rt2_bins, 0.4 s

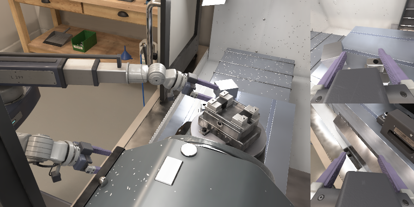R 571 69 11, 49 59 -64, 77 -64 0, 80. L 796 460 75, 86 36 -37, 39 -92 0, 80. Camera 943 -435 735, -32 71 -62, 92 40 0

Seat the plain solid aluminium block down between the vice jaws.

0 128 128 128 128 128 128 0 121 191 127 127 129 168 0
